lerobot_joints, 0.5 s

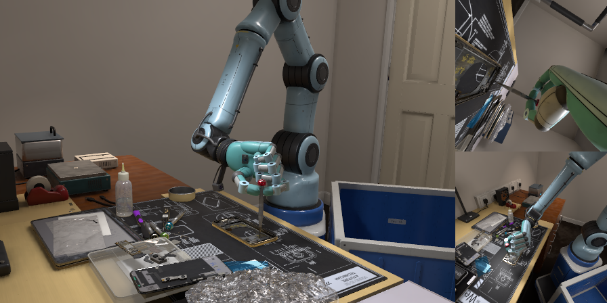R joints -59 -9 38 122 -83 -78 -55, 281 513 110, -16 97 -17, -99 -16 1, 0, tips 22 45 128, 22 66 130, 8 53 75, -12 51 66, -26 49 60. Camera 180 1314 361, 21 -96 -21, -98 -21 2
{"j1.pos": -58.9, "j2.pos": -9.2, "j3.pos": 38.5, "j4.pos": 121.6, "j5.pos": -82.7, "j6.pos": -77.9, "j7.pos": -54.5, "grip.pos": 0, "thumb_x.pos": 21.9, "thumb_y.pos": 44.8, "thumb_z.pos": 127.6, "index_x.pos": 22.4, "index_y.pos": 65.7, "index_z.pos": 129.6, "middle_x.pos": 8.0, "middle_y.pos": 53.5, "middle_z.pos": 74.9, "ring_x.pos": -11.8, "ring_y.pos": 50.8, "ring_z.pos": 66.5, "little_x.pos": -26.1, "little_y.pos": 49.4, "little_z.pos": 60.4}

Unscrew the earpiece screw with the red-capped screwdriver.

{"j1.pos": -63.8, "j2.pos": -17.8, "j3.pos": 39.7, "j4.pos": 129.0, "j5.pos": -59.5, "j6.pos": -66.4, "j7.pos": -58.6, "grip.pos": 0, "thumb_x.pos": 21.0, "thumb_y.pos": 48.8, "thumb_z.pos": 125.6, "index_x.pos": 22.5, "index_y.pos": 61.8, "index_z.pos": 127.8, "middle_x.pos": 8.0, "middle_y.pos": 52.6, "middle_z.pos": 75.4, "ring_x.pos": -11.9, "ring_y.pos": 51.0, "ring_z.pos": 66.1, "little_x.pos": -25.2, "little_y.pos": 48.5, "little_z.pos": 60.9}
